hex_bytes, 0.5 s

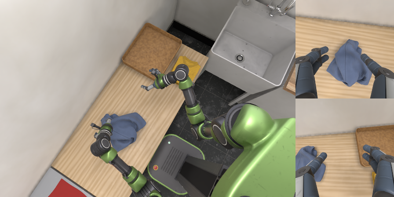R -3 1072 379, -61 70 36, 51 0 86, 90, tips 0 -54 146, 12 53 147, -12 53 147. L -277 1152 98, -36 91 21, 51 0 86, 80, tips 0 49 145, 12 -48 147, -12 -48 147. Base. Camera 1373, 0 97 24, 100 0 0

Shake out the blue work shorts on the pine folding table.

7277FC8DD8008008004928008008008008008008008008007807FB91A8008008005DC800800800800800800800800800800800800
